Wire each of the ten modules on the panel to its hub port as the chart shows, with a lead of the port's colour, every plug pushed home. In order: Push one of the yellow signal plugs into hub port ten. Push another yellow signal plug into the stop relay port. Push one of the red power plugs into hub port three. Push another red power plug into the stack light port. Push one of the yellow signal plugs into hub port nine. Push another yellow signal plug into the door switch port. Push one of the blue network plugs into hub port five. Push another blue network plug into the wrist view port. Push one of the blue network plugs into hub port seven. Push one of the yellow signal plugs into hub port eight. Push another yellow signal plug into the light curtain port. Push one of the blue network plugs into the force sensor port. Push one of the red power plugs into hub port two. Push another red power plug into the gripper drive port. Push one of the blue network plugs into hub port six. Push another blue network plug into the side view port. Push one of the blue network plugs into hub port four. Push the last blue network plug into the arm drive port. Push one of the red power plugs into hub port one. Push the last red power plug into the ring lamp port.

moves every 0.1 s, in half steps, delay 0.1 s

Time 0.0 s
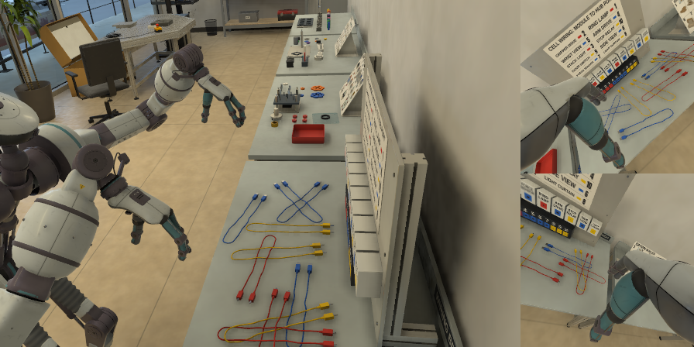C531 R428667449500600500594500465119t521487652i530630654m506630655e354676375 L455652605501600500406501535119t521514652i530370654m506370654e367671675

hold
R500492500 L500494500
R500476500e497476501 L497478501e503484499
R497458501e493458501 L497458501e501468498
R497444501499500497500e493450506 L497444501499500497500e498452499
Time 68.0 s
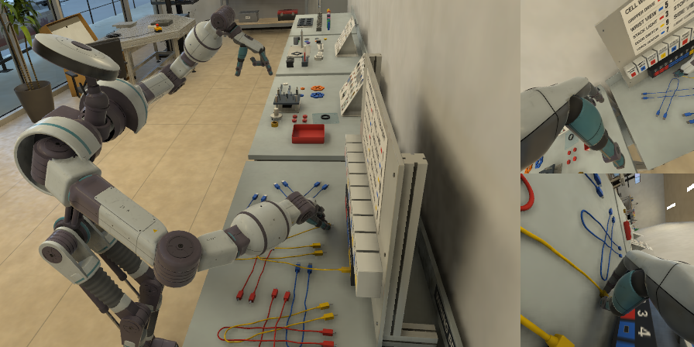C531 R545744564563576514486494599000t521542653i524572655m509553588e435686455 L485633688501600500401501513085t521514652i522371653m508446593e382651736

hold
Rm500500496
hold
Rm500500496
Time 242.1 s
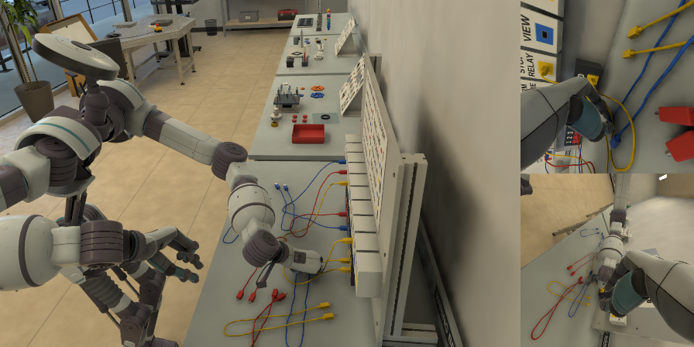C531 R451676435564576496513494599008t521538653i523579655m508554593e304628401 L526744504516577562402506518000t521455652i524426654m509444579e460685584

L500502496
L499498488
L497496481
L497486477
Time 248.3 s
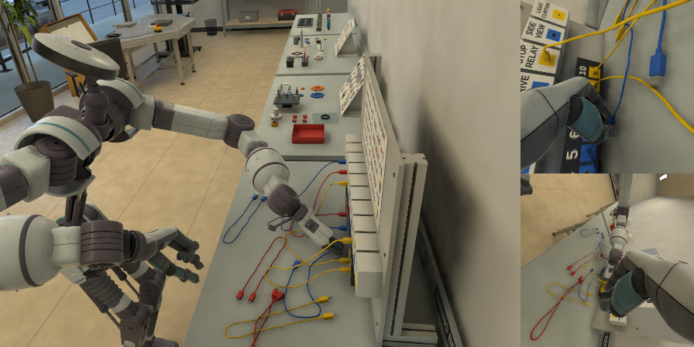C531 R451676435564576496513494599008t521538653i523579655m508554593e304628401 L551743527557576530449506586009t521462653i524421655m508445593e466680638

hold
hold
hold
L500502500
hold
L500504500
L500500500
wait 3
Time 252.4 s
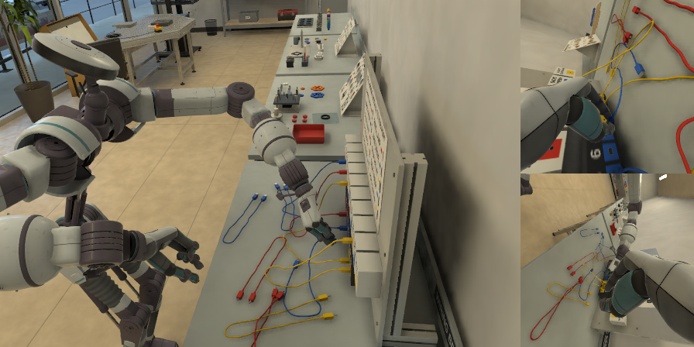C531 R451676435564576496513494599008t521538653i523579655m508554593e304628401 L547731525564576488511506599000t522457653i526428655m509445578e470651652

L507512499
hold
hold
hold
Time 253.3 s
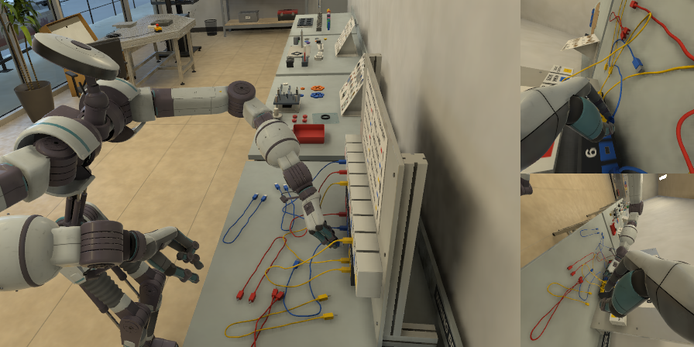C531 R451676435564576496513494599008t521538653i523579655m508554593e304628401 L549734525564576488512506599000t522457653i526428655m509445578e471650649

hold
hold
hold
hold
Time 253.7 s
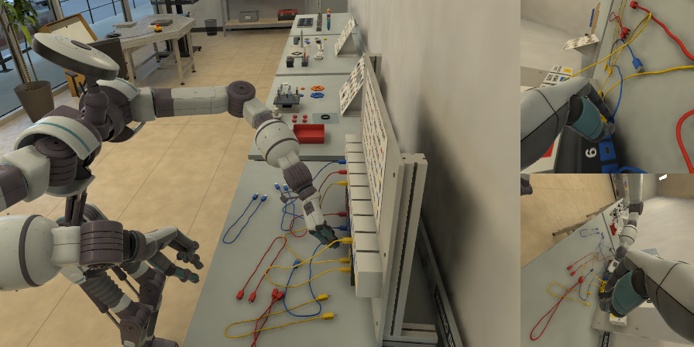C531 R451676435564576496513494599008t521538653i523579655m508554593e304628401 L549734525564576488512506599000t522457653i526428655m509445578e471650649

hold
hold
Lt506478492
hold
hold
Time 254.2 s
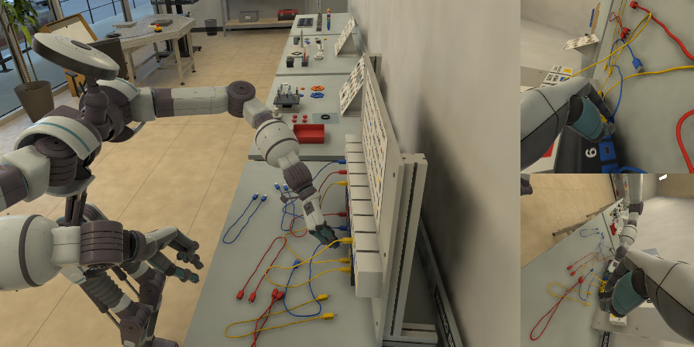C531 R451676435564576496513494599008t521538653i523579655m508554593e304628401 L549734525564576488512506599000t523457653i526428655m509445578e471650649

hold
hold
hold
hold
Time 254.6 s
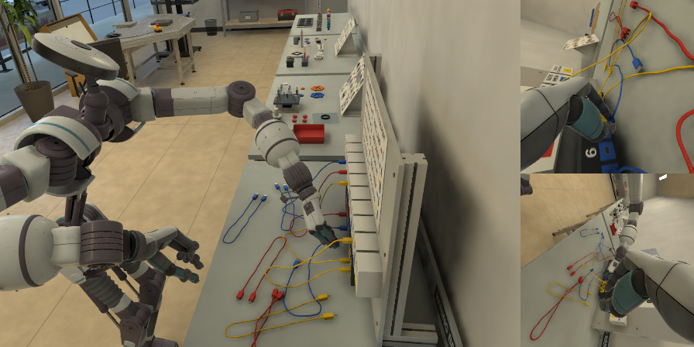C531 R451676435564576496513494599008t521538653i523579655m508554593e304628401 L549734525564576488512506599000t524457653i526428655m509445578e471650649

hold
L502500501498500495500
L506500501498502490500
L506500501499502488500
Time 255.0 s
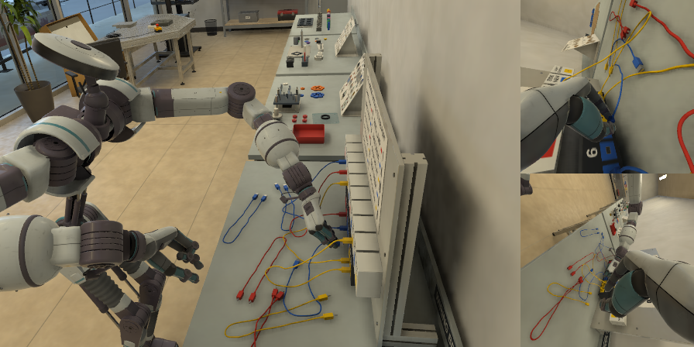C531 R451676435564576496513494599008t521538653i523579655m508554593e304628401 L549734525565575487513506599000t524457653i526428655m509445578e470651650

L509496500497500488500
L506500501497500492500
L508500501
L510498498
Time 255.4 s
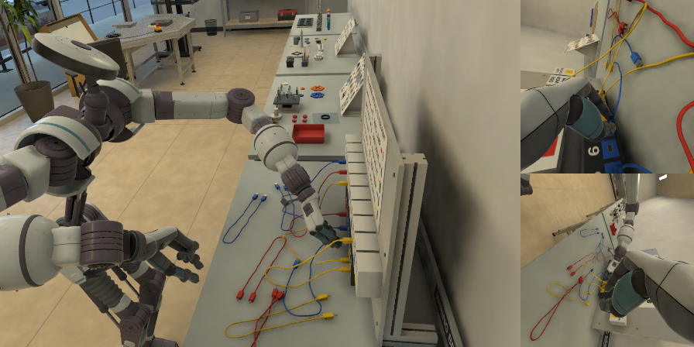C531 R451676435564576496513494599008t521538653i523579655m508554593e304628401 L551734525570570486514507599000t524457653i526428655m509445578e469658652

L508502497t503478492i502521492
L505500498
L504500500
L504500500
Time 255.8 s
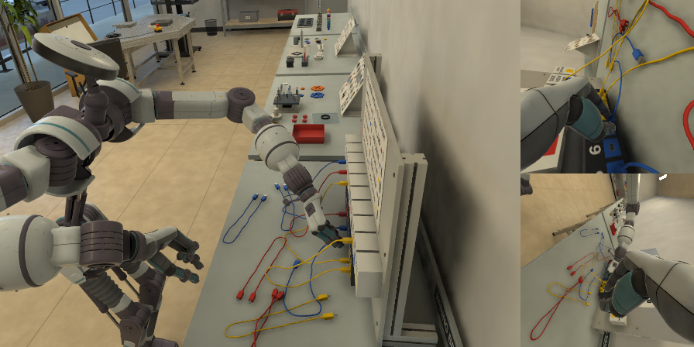C531 R451676435564576496513494599008t521538653i523579655m508554593e304628401 L553733524570570485514507599000t524457653i525428655m509445578e469657651

L506500501
L506500501
L504500500
L504500500
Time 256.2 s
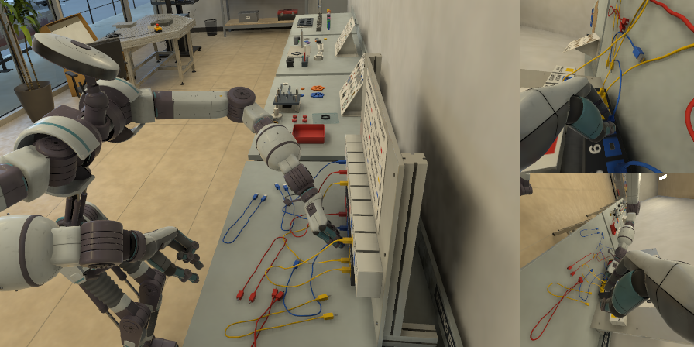C531 R451676435564576496513494599008t521538653i523579655m508554593e304628401 L554733524570570485514507599000t524457653i525428655m509445578e470656650

hold
hold
Lt502479492i503522491
hold
hold
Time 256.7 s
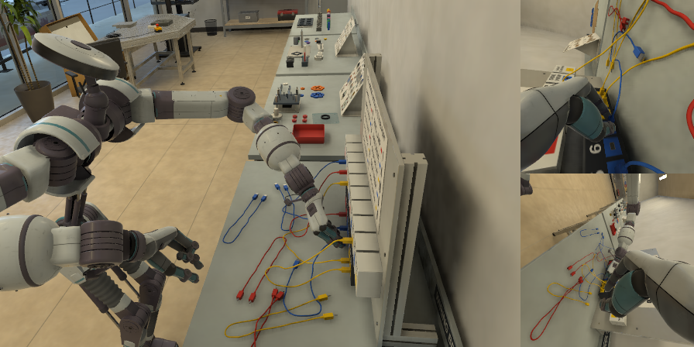C531 R451676435564576496513494599008t521538653i523579655m508554593e304628401 L554733524570570485514507599000t524457653i525428655m509445578e470656650

L506502501
L513502499
L516504498
L517504497
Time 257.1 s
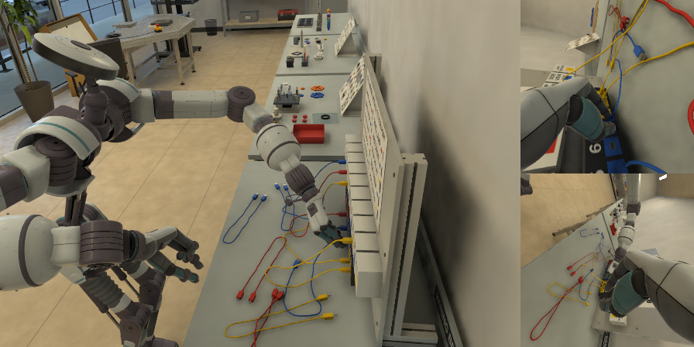C531 R451676435564576496513494599008t521538653i523579655m508554593e304628401 L555733524570570485514507599000t524457653i526428655m509445578e470655649

L521504498
L522506499
Lt500479493
hold
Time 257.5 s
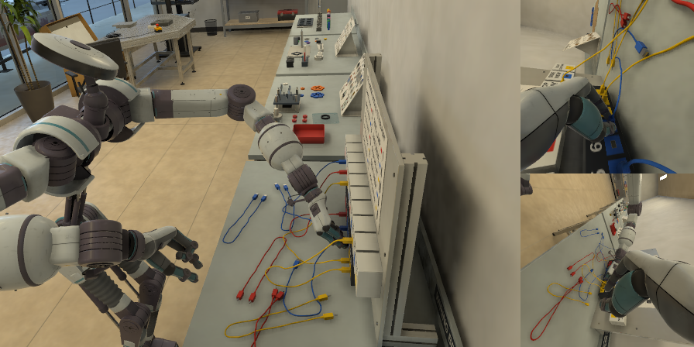C531 R450676435565576496513494599008t521538653i523579655m508554593e304628401 L557733524570570485514507599000t525457653i526429655m509445578e471653646

L508506501
L501504503
L499504502
L499502502
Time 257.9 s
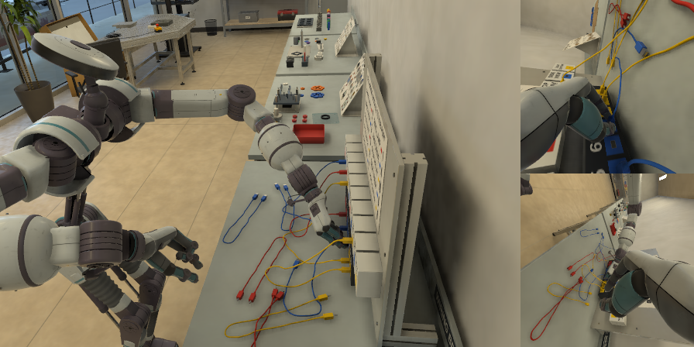C531 R451676435564576496513494599008t521538653i523579655m508554593e304628401 L557733524570570485514507599001t524458653i526429655m509445578e471654647

hold
L500502500
hold
hold
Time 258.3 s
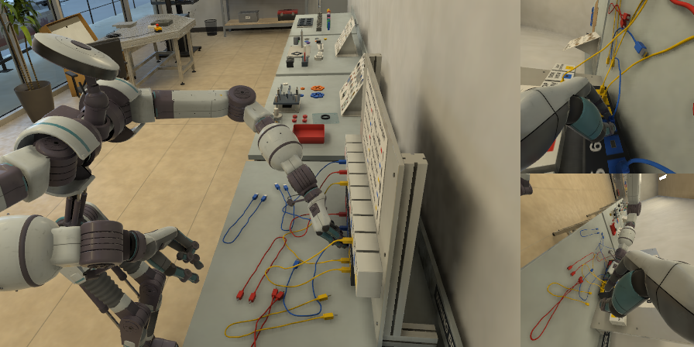C531 R451676435564576496513494599008t521538653i523579655m508554593e304628401 L556734524570570485514507599001t523458653i526429655m509445578e471654648

hold
Lt501483495i502517494
Lt500494498i500506498
Lt500501500i500499500
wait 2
Lt500501500i500500499
Lt501503500i500498500
Lt501504500i500496500
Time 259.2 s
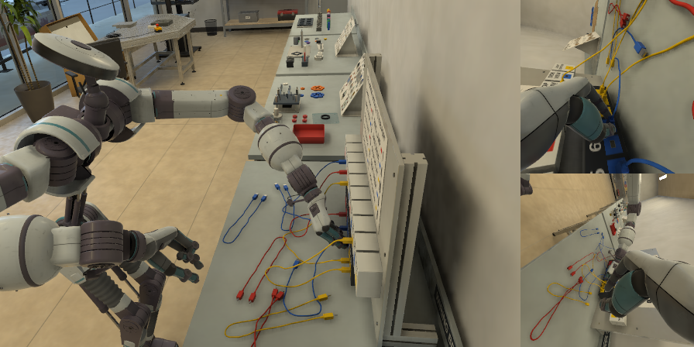C531 R451676435564576496513494599008t521538653i523579655m508554593e304628401 L556734524570570485514507599004t523460653i525426655m509445578e470654648

hold
Lt499500500i499497500m500501505
Lm500500507
L496494500t498500500m500499509
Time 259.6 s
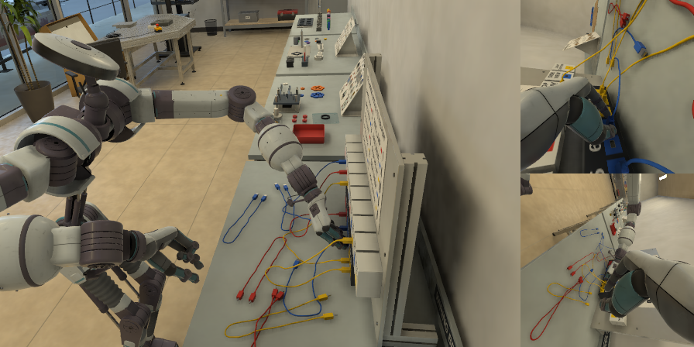C531 R451676435564576496513494599008t521538653i523579655m508554593e304628401 L556734524570570485514507599009t523463653i525422655m509445581e470654648

L491488500i499500500m500500504
L480478500500498500500i499500500m500500503
L469466495m500500503
L459452484502496501500
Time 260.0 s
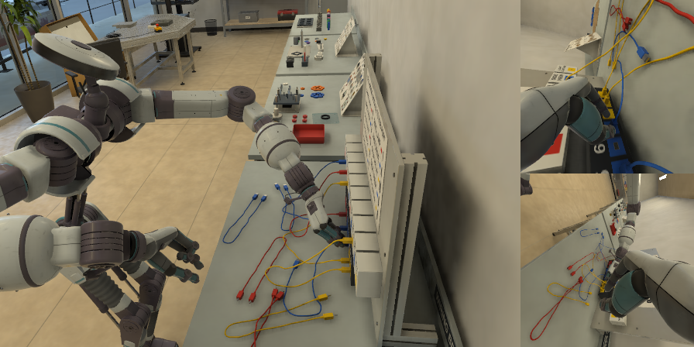C531 R451676435564576496513494599008t521538653i523579655m508554593e304628401 L553731524570570486513507599009t522463653i523421655m509445588e470655650

L454438471501492503500m500500503
L454432455501488503500
L459426445501484503500m500500502e508498473
L465420436501484503500m500501502e514484454
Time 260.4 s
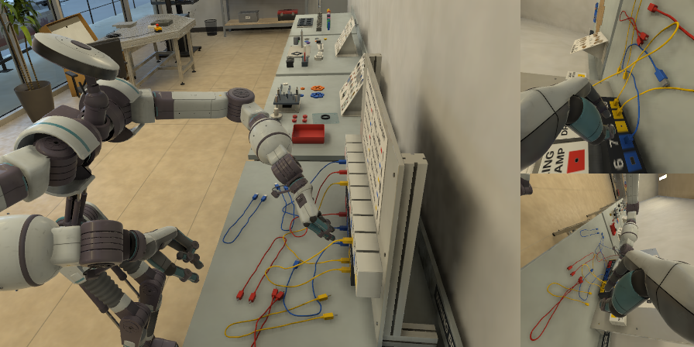C531 R451676435564576496512494599008t521538653i523579655m508554593e304628401 L545719519570571490508506599009t522463653i523421655m509445591e469657652

L469418432501482503500e516476444
L467428426500482504500e516478430
L465442421500480504500e514484419
L463466416501478503500e511494406
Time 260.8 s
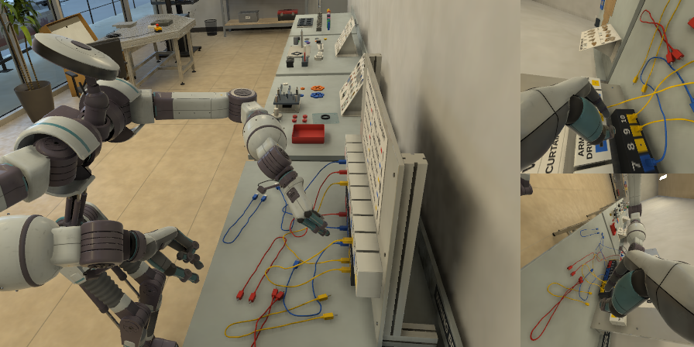C531 R451676435564576496513494599008t521538653i523579655m508554593e304628401 L537701502568573500493506600009t522463653i523421655m509446593e472653640

L462494413501478503500e507510400
L464524418500478504500e502524402
L469552427498480504500e495538408
L477574439499484502500e489548423
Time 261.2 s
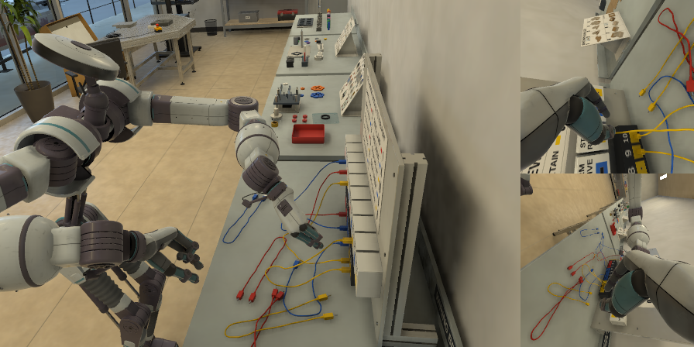C531 R451677435564577496513494599008t521538653i523579655m508554593e304628401 L529702485564576511476506597009t522463653i523421655m509446593e474654620

L486584452500488500500e486552437
L501590468500492500500e486550452
L515586476500496500500
L524570485
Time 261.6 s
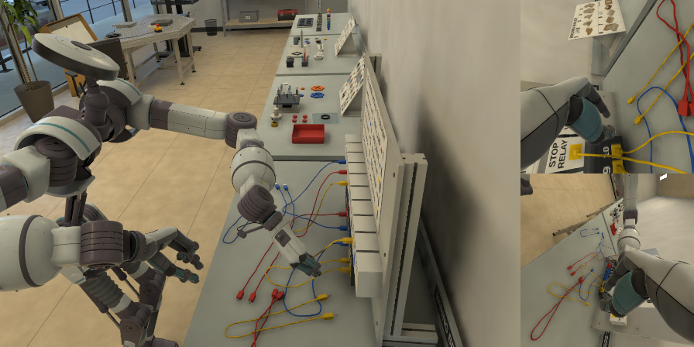C531 R451676435564576496513494599008t521538653i523579655m508554593e304628401 L528719476562577516468506595009t522463653i523421655m509446593e471665605

L523560493
L518540499
L510524502
L504512502
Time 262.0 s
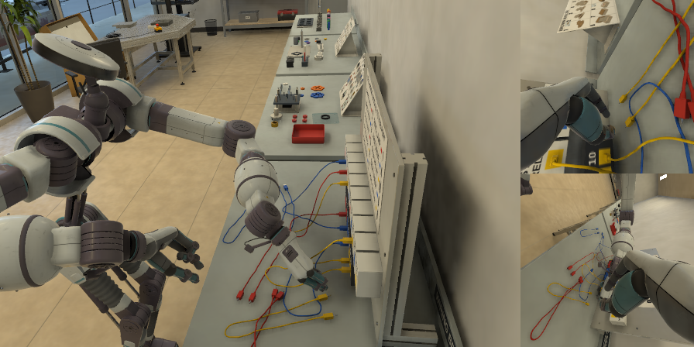C531 R451676435564576496513494599008t521538653i523579655m508554593e304628401 L532730474562576517468505595009t522463653i523421655m509446593e469671601

hold
hold
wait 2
L497510501
L497520501
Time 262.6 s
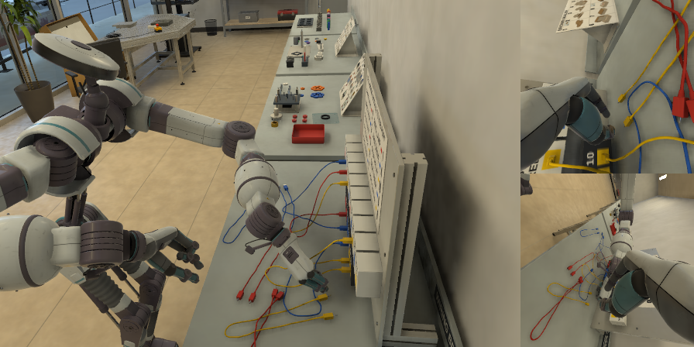C531 R451676435564576496513494599008t521538653i523579655m508554593e304628401 L532731474562576516468506595009t522463653i523421655m509446593e469672601

L498536499498500499500e495516498
L499542497
L496544498
L496540498
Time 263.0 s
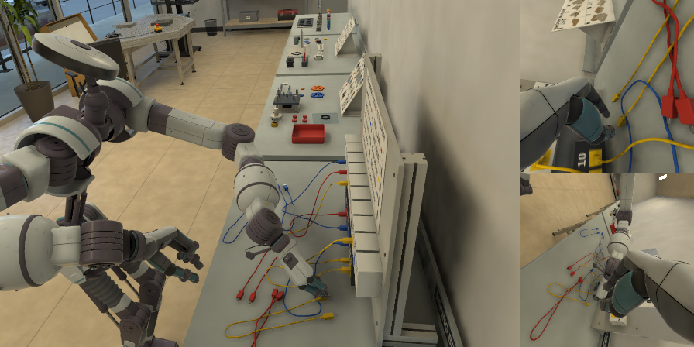C531 R451676435564576496513494599008t521538653i523579655m508554593e304628401 L532737474563576516468506595009t522463653i523421655m509446593e468675601

L498528499
L500516500
hold
L500502500
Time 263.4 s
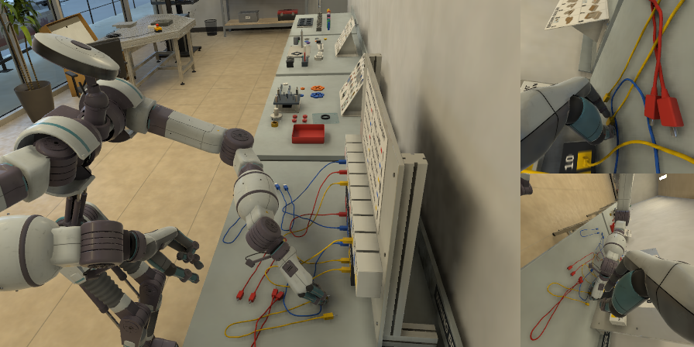C531 R451676435564576496513494599008t521538653i523579655m508554593e304628401 L532744474563576516468506595009t522463653i523421655m509446593e466680600

hold
hold
Lt500499500i500502500
Lt500496500i500505500
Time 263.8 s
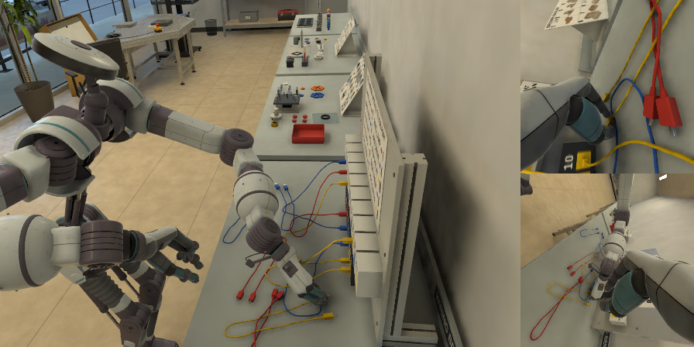C531 R451676435564576496513494599008t521538653i523579655m508554593e304628401 L531744474563576516468506595009t521463653i523421655m509446593e466680600

Li501505500
Lt501496500i501506500
Lt501496500i501506500
Lt501498499i500503499m500500499
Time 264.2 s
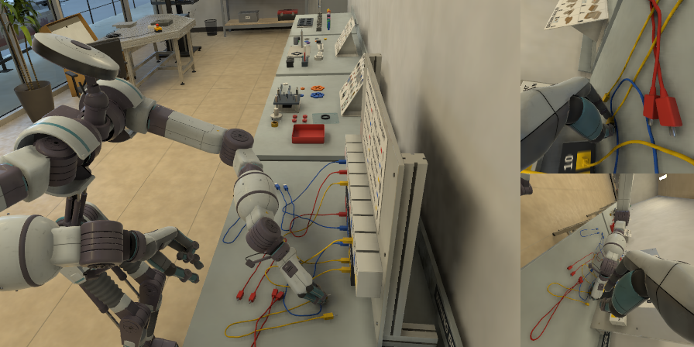C531 R451676435564576496513494599008t521538653i523579655m508554593e304628401 L531744474563576516468506595003t521460653i524427655m509446593e466680600

Lt501490497i501509496m500500497
Lt502484495i503515494m500501496
Lt501491497i501509497m500500496
Lm500500496
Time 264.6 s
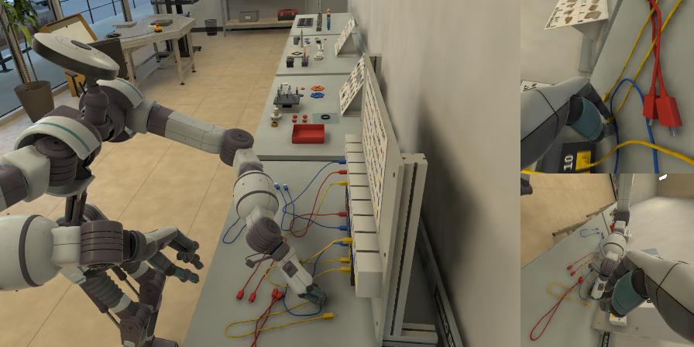C531 R451676435564576496513494599008t521538653i523579655m508554593e304628401 L532744474563576516468507595000t521458653i525428654m509446590e466680600

Lt502492498m500500496
Lm500500496
hold
L500498500m500500496
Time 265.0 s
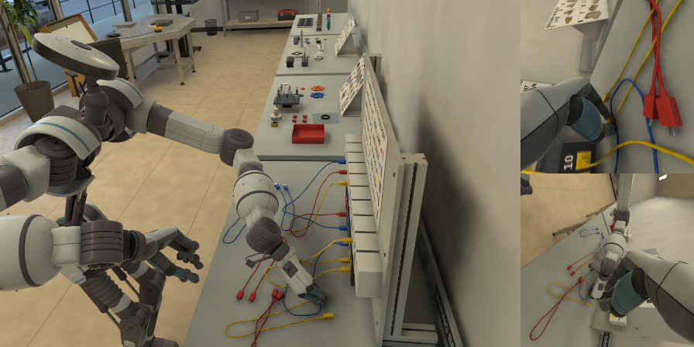C531 R451676435564576496513494599008t521538653i523579655m508554593e304628401 L532744474563576516468507595001t521459653i524428655m509446585e466680600

L500494500
L498486499m500500496
L493470501502500501500
L484456502m500499498e511472509
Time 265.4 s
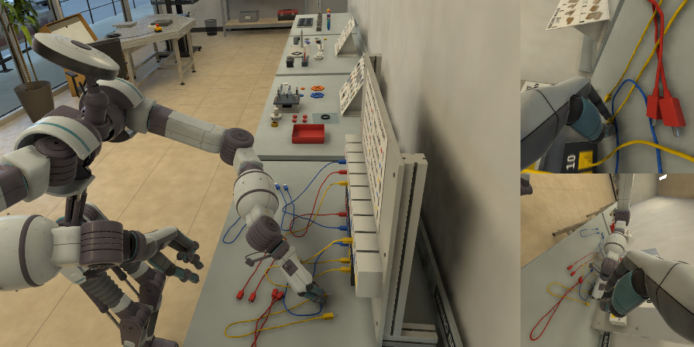C531 R451676435564576496513494599008t521538653i523579655m508554593e304628401 L531742474563576516468506595001t521459653i524428655m509446580e466679600

L472444505t501490497m500498499e514466517
L462434507t501491498e513466521
L460428511499502502500t501490497e514464524
L464424512t502489497i502511496e513460525
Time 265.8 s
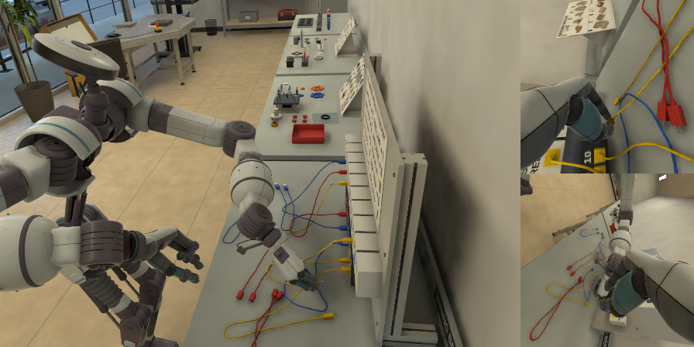C531 R451676435564576496512494599008t521538653i523579655m508554593e304628401 L525729475563576516469506595000t521457652i524429654m509444579e469673603

L478420521502504501500t502488496i502513495e514456533
L495412531502508501500t502486496i502515495e516448542
L514416541502512501500t503484495i503516494e515446555
L529418552499516502500t503481494i503518493e513444569
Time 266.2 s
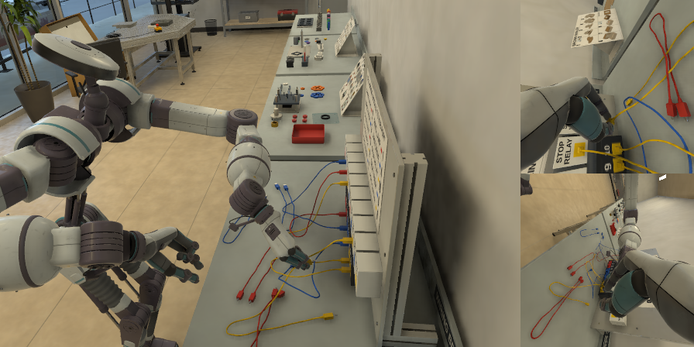C531 R451676435564576497512494599008t521538653i523579655m508554593e304628401 L521712480563576513474506596000t521456652i524430654m509444579e472664611

L540430564499520502500e509448583
L545454575499522502500t503481493i503519492e503458591
L550486579499524502500
L551514577499526502500
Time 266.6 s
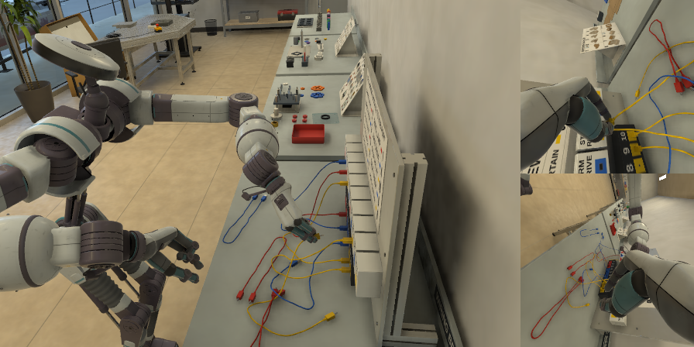C531 R451676435564576497512494599008t521538653i523579655m508554593e304628401 L527700492564576504486506599000t520456652i524430654m509444579e474653627

L545548571499522502500
L540568562500518500500
L534586552500516500500e488520541
L531590544499516502500
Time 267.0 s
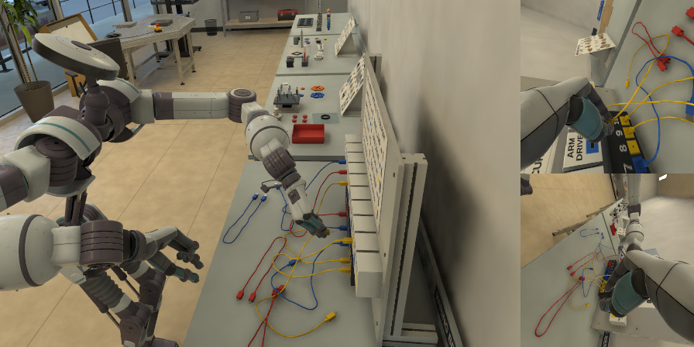C531 R451676435564576496513494599008t521538653i523579655m508554593e304628401 L538710508564576493504506600000t520456652i525431654m509444579e472654643

L530584535499512502500t504483494i503516494
L530580526500508500500t504485495i503514495
L528562515500506500500t503491498i501508498m500500499
L526546505
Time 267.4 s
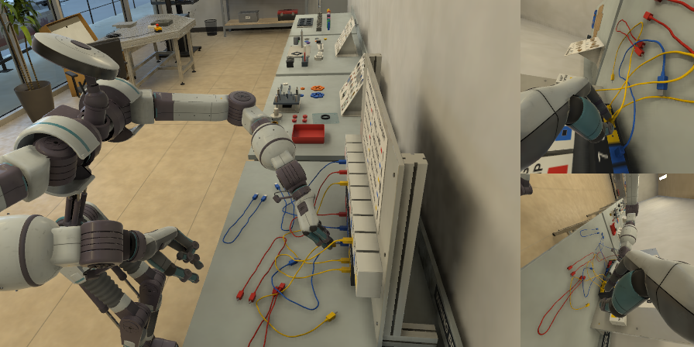C531 R451676435564576496513494599008t521538653i523579655m508554593e304628401 L543726514563576488511506599000t521456652i525430654m509444579e470659647

L520530500
L512520499t501492498i501508497
L504508500
L500502500
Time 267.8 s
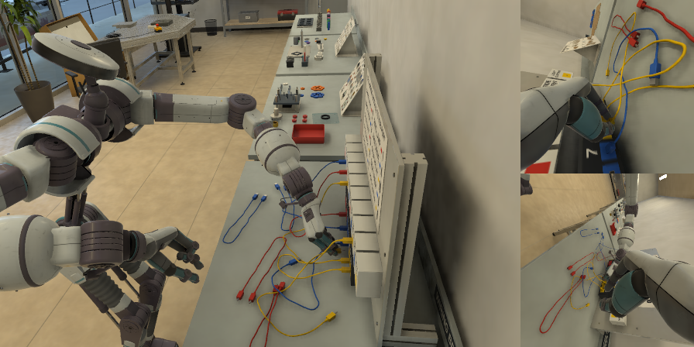C531 R451676435564576496513494599008t521538653i523579655m508554593e304628401 L548734514563577487513506599000t521457653i524429655m509444578e470661644

hold
hold
hold
hold
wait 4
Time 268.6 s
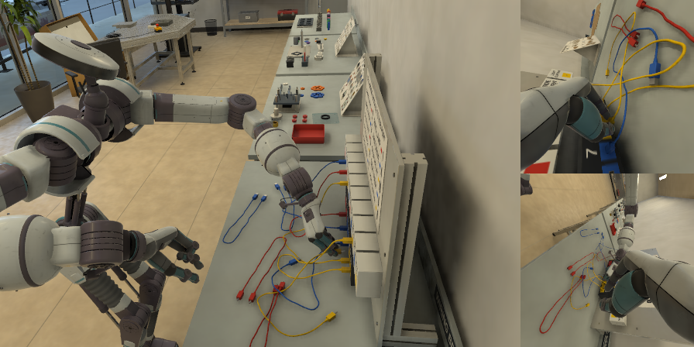C531 R451676435564576496513494599008t521538653i523579655m508554593e304628401 L548734515563577487513506599001t521458653i524428655m509444578e470661644

hold
L505498498501492507500
L512496497501486512500
L511496496t502490497i502511497
L507500499501496503500t502491497i502510497
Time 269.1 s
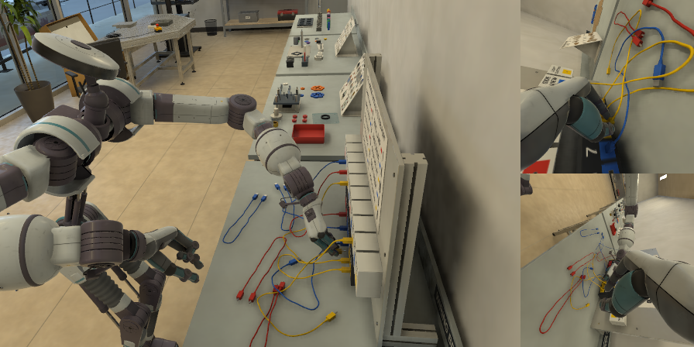C531 R451676435564576496513494599008t521538653i523579655m508554593e304628401 L548733514561579490509506599001t521458653i524428655m509444578e471661642

L505500498t501491497
L507498499
L507500499e502492495
L507500499
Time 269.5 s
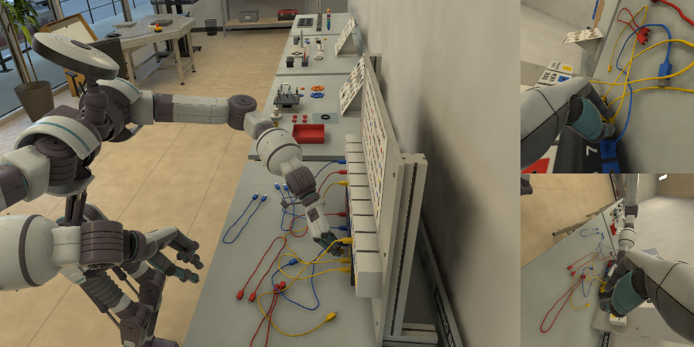C531 R451676435564576496513494599008t521538653i523579655m508554593e304628401 L550733514559580492506506600002t521458653i525428655m509444578e471661641

L504500500
L504500500
L506500501t501488497i501512496m500500501
L508502501t502486496i502514495
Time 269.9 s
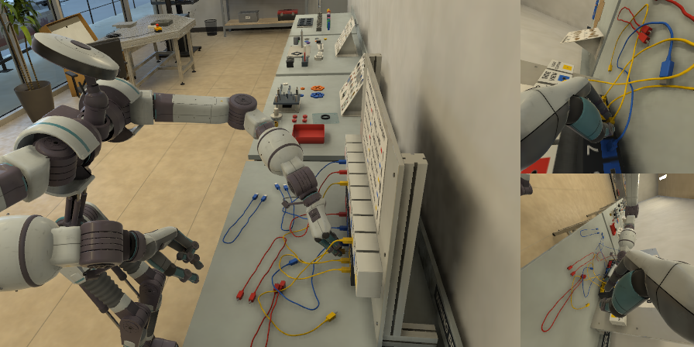C531 R451676435564576496513494599008t521538653i523579655m508554593e304628401 L551733514559580492506506600002t522458653i525428655m509444578e471660640

Lt501484495i502516494
Lt501482494i503518493
L506502501t501479493i503520493
Li503521492
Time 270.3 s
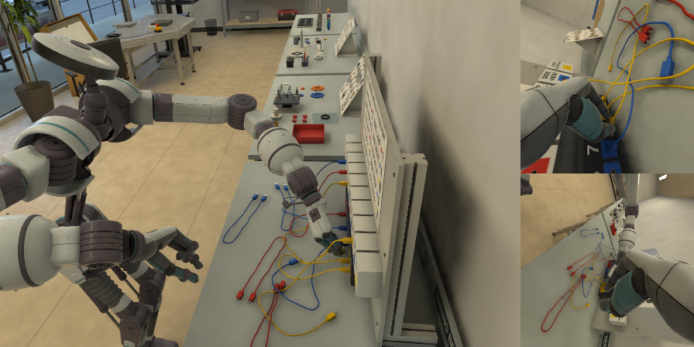C531 R451676435564576496513494599008t521538653i523579655m508554593e304628401 L551733514559580492506506600001t522458653i524429655m509444579e471660639

Li504521492
hold
hold
L501502503
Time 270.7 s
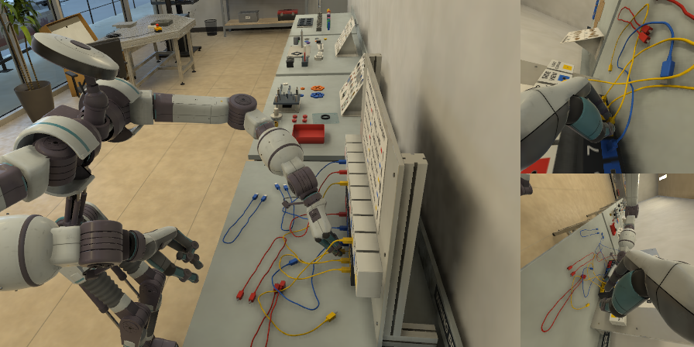C531 R451676435564576496513494599008t521538653i523579655m508554593e304628401 L551733514559580492506506600001t522458653i525429655m509444579e471660639

L497500503
L490500502
L487500501t502485495i501515494m500500499
Lt502491497i500509497
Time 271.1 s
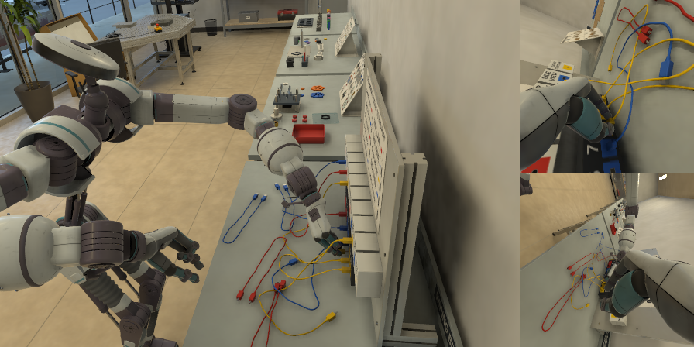C531 R451676435564576496513494599008t521538653i523579655m508554593e304628401 L551733514559580492506506600001t520457653i526429655m509444579e471660640

L497500501
hold
hold
hold
